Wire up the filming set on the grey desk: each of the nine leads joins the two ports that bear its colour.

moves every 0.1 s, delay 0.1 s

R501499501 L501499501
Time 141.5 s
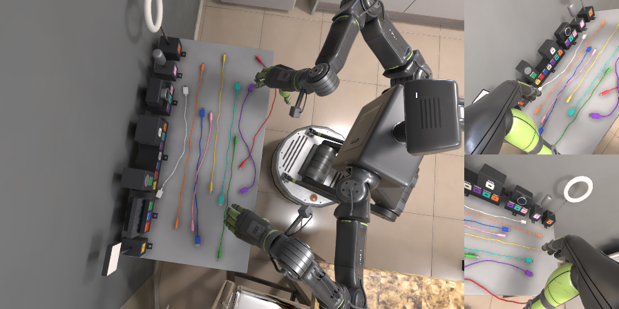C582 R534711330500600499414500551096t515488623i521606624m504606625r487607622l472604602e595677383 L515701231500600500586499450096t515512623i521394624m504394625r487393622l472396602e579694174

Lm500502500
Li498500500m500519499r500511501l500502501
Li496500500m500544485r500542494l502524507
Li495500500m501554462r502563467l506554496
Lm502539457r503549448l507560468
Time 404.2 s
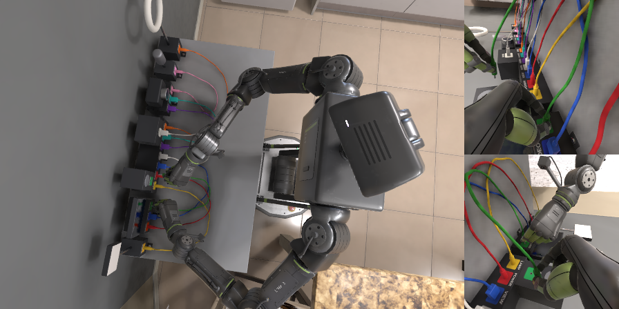C582 R443746265423563506491498400001t514536623i516559625m507544567r490542559l478540554e521732347 L431766238426566513486504401000t515464623i516442625m507455564r490457557l478459552e519713164

R501499501 L498499501t502481493i504519492
L497499501t502478491i504522490r500500499
L496498501499500501500t502477490i502523489
L495498502
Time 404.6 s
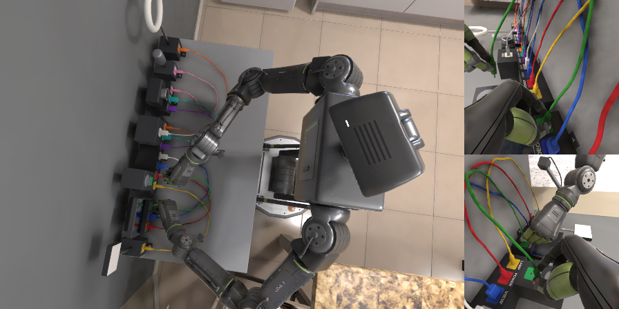C582 R443746265423563506491498400001t514536623i516559625m507544567r490542559l478540554e521732347 L430767238426566513486504401000t515463623i518443625m507455563r490457556l478459551e519713164

L495498502
L495498501
L493497501499501501500
L492497501
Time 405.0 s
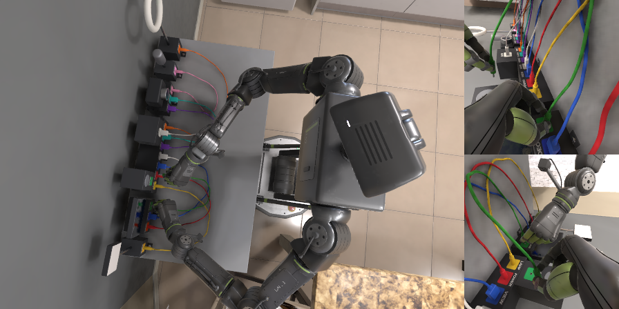C582 R444746265423563506491498400001t514536623i516559625m507544567r490542559l478540554e521732347 L429766238425565512486503401000t515462623i519443625m507455563r490457556l478459551e518713165

L493496501499501502500
L492496501
L491497501499500502500
L490497501499500502500
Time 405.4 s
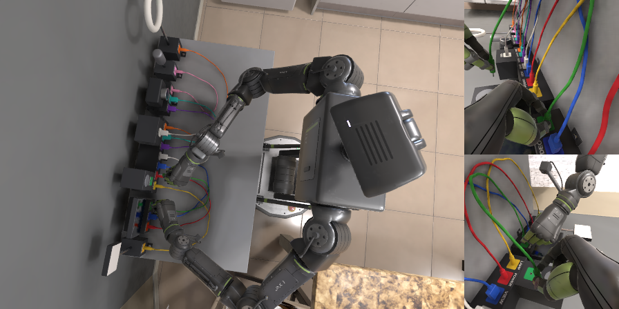C582 R444746265423563506491498400001t514536623i516559625m507544567r490542559l478540554e521732347 L428766238425565513484501401000t516462623i519443625m507455563r490457556l478459551e518714166

L490497501499500502500
L489496501
L488496501
L488496501
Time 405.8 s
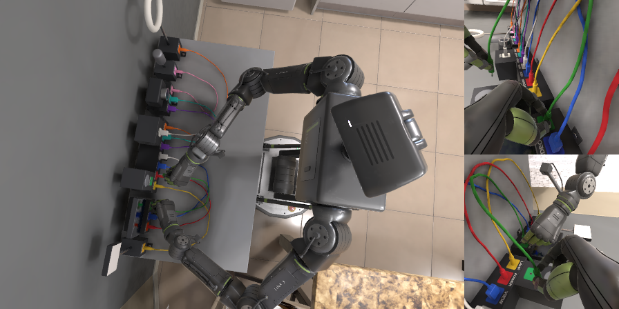C582 R444746265423563506491498400001t514536623i516559625m507544567r490542559l478540554e521732347 L428766238425565513483500401000t516462623i520443625m507455563r490457556l478459551e517714166

hold
L489498502
L494499502502498501500
L498500502504497500500
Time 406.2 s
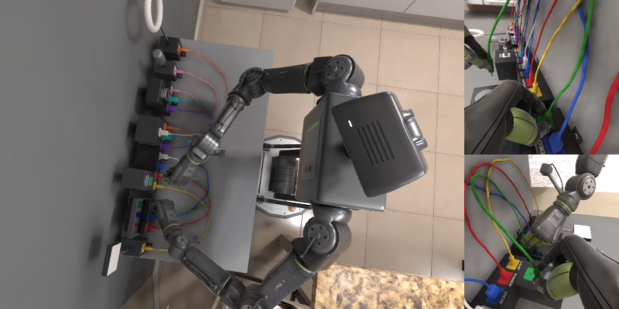C582 R444746265423563506491498400001t514536623i516559625m507544567r490542559l478540554e521732347 L428766238425565513484501401000t516462623i519443625m507455563r490457556l478459551e517714166

L500500502
L499499502501499500500t503478491i501523489
L499499502
hold
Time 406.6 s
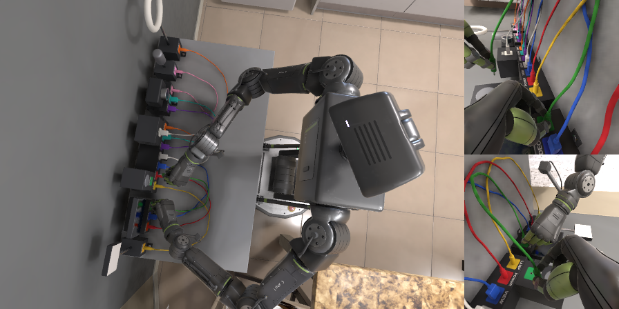C582 R443746265423563506491498400001t514536623i516559625m507544567r490542559l478540554e521732347 L428766238426566513485503401000t515462623i517443625m507455563r490457556l478459551e518714166

Lt503476489i503524488
L495497501500499501500t504475489i504525488
L492496500500499502500
L491495499
